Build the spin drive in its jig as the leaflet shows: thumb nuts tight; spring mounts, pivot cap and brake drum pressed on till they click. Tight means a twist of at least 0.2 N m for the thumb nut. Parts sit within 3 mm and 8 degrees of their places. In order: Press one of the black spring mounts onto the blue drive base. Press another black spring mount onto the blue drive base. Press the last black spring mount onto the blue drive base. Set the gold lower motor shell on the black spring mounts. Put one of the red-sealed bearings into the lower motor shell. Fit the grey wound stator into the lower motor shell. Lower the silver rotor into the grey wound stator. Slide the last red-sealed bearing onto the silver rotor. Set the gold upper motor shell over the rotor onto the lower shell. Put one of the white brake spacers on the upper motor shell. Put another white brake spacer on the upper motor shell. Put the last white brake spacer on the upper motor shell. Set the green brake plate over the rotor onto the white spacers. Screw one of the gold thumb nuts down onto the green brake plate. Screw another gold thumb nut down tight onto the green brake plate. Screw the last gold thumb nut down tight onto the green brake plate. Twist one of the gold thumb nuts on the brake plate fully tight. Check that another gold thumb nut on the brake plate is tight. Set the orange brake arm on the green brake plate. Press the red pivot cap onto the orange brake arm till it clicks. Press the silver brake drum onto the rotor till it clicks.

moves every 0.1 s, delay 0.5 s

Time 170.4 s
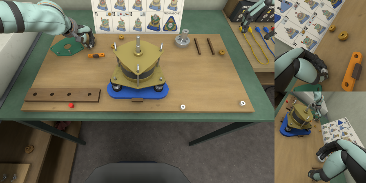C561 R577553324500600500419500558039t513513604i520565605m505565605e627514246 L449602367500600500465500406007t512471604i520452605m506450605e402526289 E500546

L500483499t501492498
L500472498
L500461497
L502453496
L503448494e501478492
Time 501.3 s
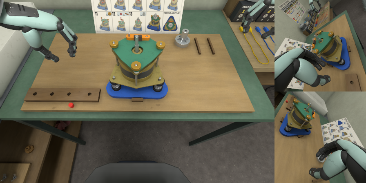C561 R577553324500600500419500558031t513518604i520561605m506561605e628516246 L457555305500600500414500449023t513478605i520443606m505443605e376518253 E500546

L496540496500512500500e501510515
L498532498501510501500e501511515
L499523498500507501500
L500512498500504500500
hold
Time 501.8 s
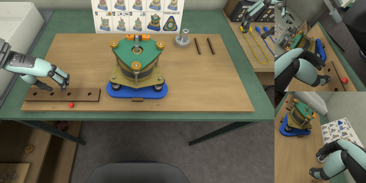C561 R577553324501600500419500559031t513518604i520561605m506561605e628516246 L446578296500600500401500485023t513478605i520443606m505443605e372522244 E500546

L500499499
hold
hold
L500505500
L501511500501500501500
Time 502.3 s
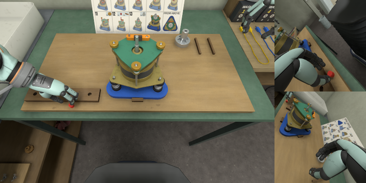C561 R577553324501600500419500559031t513518604i520561605m506561605e628516246 L445594295500600499400500501023t513478605i520443606m505443605e372527250 E500546

L501513500
L500512499
L500507499
hold
hold
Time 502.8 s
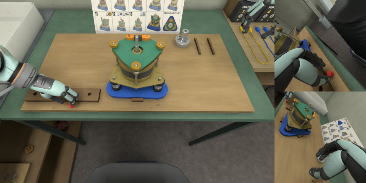C560 R577553324501600500419500559031t513518604i520561605m506561605e628516246 L445596295500600500400500501023t513478605i520443606m505443605e372527251 E500546

Lt500497500i500504500m500503500
Lt500495500i500506500m500505500
Lt500495500i500506500m500505500
Lt500494500i500506500m500505500
Lt500494500i500506500m500505500
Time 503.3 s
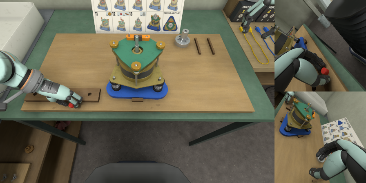C560 R577553324501600500419500559031t513518604i520561605m506561605e628516246 L445601296499600500400499501023t513478605i520443606m505443605e373529253 E500546

Lt500498500i500504500m500506500
Lt500500499i500501499m500506499
Lm500506500
Lt501491498i499506499m500502499
Lt502482495i499509497m500503497
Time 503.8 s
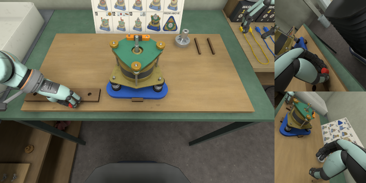C560 R577553324501600500419500559031t513518604i520561605m506561605e628516246 L445601296499600500400499501011t513473605i520450606m505449606e373529253 E500546

Lt502479493i498511496m500505496
Lt502482494i498510496
Lm499507496
Lm499508496
Lt504484494
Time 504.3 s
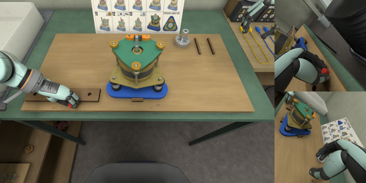C560 R577553324501600500419500559031t513518604i520561605m506561605e628516246 L445601296499600500400499501008t512473605i520452606m505454606e373529253 E500546

L500497499
L500491499
L500484499500499500500
L500475499500497500500
L501466499500496500500
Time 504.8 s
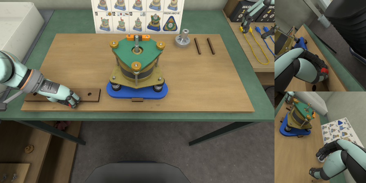C560 R577553324501600500419500559031t513518604i520561605m506561605e628516246 L445601296499600500400499501005t511470604i521452606m505453605e373529253 E500546

L502457500500494500500t504483494i497511496
L503451502500492500500t504481493i496512495m499509496
L506450504500491500500t505479492i496514495
L509451506500491499500t505478491i496514494m500510495
L514452510500491499500i497515494
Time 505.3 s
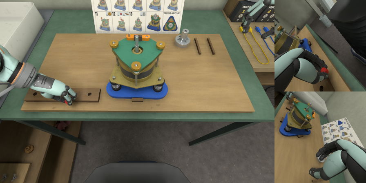C561 R577553324501600500419500559031t513518604i520561605m506561605e628516246 L445592296499600500400499498005t512470604i521452606m505453605e372527250 E500546

L520456515500489500500t504479491m500509495e509491522
L527464520500487500500e514491532
L533473525500486500500e519489538
L538484528500485499500
L540491530501484499500
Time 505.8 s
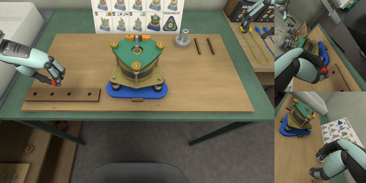C560 R577553324501600500419500559031t513518604i520561605m506561605e628516247 L449566298499600501402500483005t513470604i520451606m505453605e373521246 E500546

L540496530501483500500
L540499530501483500500
L541500530502483499500
L540501530502484499500t502479491
L536503527501485500500
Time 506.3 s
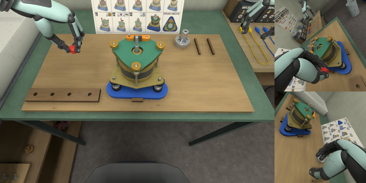C560 R577553324501600500419500559031t513518604i520561605m506561605e628516247 L466552312499600499409499458005t513470604i521451606m505453605e381515263 E500546

L530506522501487500500
L519508515502491499500
L509510507
L502507502501498500500
Lt502485495i497513495m500506497
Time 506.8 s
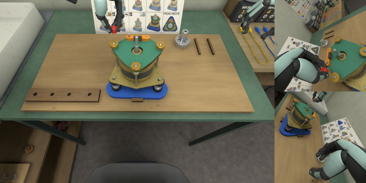C560 R577553324501600500419500559031t513518604i520561605m506561605e628516246 L488552329499600499426498432004t513469604i521451606m505453605e401510282 E500546

hold
hold
L499499498501500498500i496512495
L497498497502500496500
L496498497503501496500
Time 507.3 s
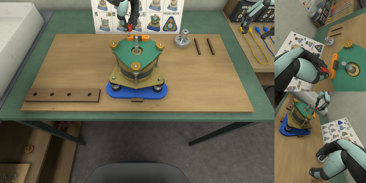C560 R576553324501600500419500559031t513518604i520561605m506561605e628516246 L495556335498600500435499424004t512469604i521451606m505453605e412510289 E500546

L497499498503501496500
L498499498
Lt505483494i497511496
hold
hold
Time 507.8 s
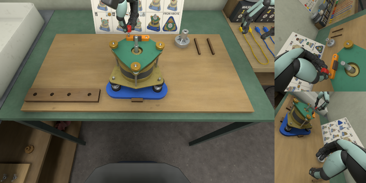C560 R576553324500600500419500559031t513518604i520561605m506561605e627516246 L495556334502600502435503424005t511471605i521453606m505453605e410510288 E500546

L499501500
L499504500
L499505500
L499505499
L499505499
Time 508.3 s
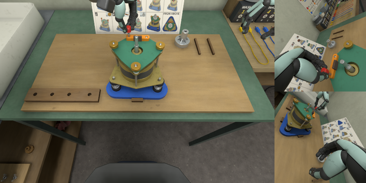C560 R577553324500600500419500559031t513518604i520561605m506561605e627516246 L495556334505600504435506425005t512471605i521452606m505453605e408512288 E500546

L499504499
hold
hold
hold
L499501499t503481493i497514495m499507497
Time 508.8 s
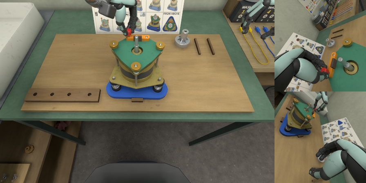C560 R577553324500600500419500559031t513518604i520561605m506561605e628516246 L495559334505600504435506425005t513471605i521452606m505453605e408513288 E500546

L499504499499500500500t503480492i497514494e502500501
L499505499
L499506500t504478491i496514494m500508496
L499506500499500500500t504475489i495515493m500509495
L499504500t505473487i495516492m500510494
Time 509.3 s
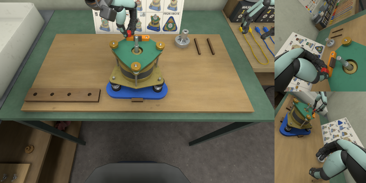C560 R577553324500600500419500559031t513518604i520561605m506561605e628516246 L495561334505600504435506425005t513471605i521452606m505453605e408514289 E500546

L499501500
L499498500t504479491i498514494m500508496
L499498499t501493498i503507498m500503499
Lt499500500i505502500m499499500
Lt499501500i501500500m500498501
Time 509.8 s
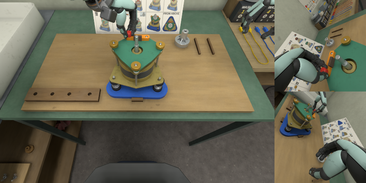C560 R576553324500600500419500559031t513518604i520561605m506561605e628516247 L495561335505600502435505424004t512470605i521453606m505454605e408513289 E500546

Lt499501500m500497500
Lt500502499i500499499m500497500
Lt500505500i500494499m499494500
Lt500507499i500492498m500492500
L499498499t500504500i499494499m500494500
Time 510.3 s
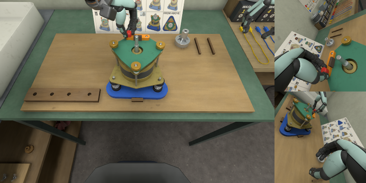C561 R577553324500600500419500559031t513518604i520561605m506561605e628516246 L495561334505600502435504424008t513472605i521450607m505453605e408513288 E500546

Li499498500
hold
Lt501499500i500501500
Li500501500
hold
hold
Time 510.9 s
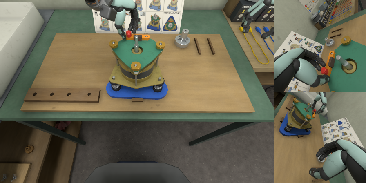C561 R577553324500600500419500559031t513518604i520561605m506561605e628516246 L495561334505600502435504424022t512478604i520443605m505445605e408513288 E500546

R497501504500502500500t500497500i500503500m500503500 L499492499t500501500
R494505510500504500500 L497485498
R490510517500506500500 L489481497500501500500
R487514523500508500500t500498500e489494524 L479480496500502501500
R483517529500511500500 L466484495500503501500
R481519534501513500500 L456489494499505501500
R480522536501513499500 L452494493499505501500
R480522536501513500500 L452497493499505501500
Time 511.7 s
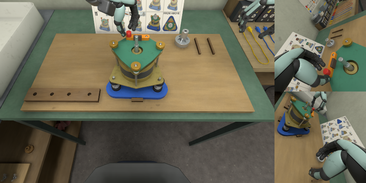C561 R575554326500600500421500561034t513516604i520563605m506563605e627515248 L494558334505600502435505424022t513478604i520444605m505444605e408511288 E500546

R481522536501513500500 L451499493499505501500
R482522536501514500500 L452498492499506501500
R481521536502514500500 L452499492499506502500
R482521535502513500500e467505533 L452500493500505502500
R484519531501511500500 L452499493500505501500
